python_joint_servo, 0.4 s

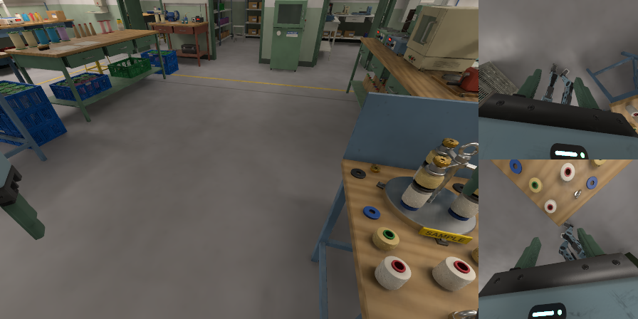R joints 46 136 -19 127 -49 76 75, 276 -439 346, 0 0 -100, -87 -49 0, 72. L joints 125 56 -81 120 -73 104 -96, 397 253 317, 0 1 -100, 31 -95 0, 64. Torso joints 451. Base. Head -13 38. Camera 171 -20 578, 77 -18 -62, -23 -97 0
right.servo_j([0.808, 2.370, -0.333, 2.222, -0.857, 1.325, 1.304])
right.gripper.move(0.072)
left.servo_j([2.188, 0.979, -1.413, 2.088, -1.271, 1.815, -1.672])
left.gripper.move(0.064)
torso.move(0.451)
base.move(0.000, 0.000, 0.000)
head.move(-0.235, 0.663)

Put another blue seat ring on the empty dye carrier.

right.servo_j([0.809, 2.370, -0.333, 2.222, -0.857, 1.324, 1.304])
left.servo_j([2.188, 0.978, -1.414, 2.087, -1.271, 1.816, -1.673])
base.move(-0.013, -0.019, 0.115)
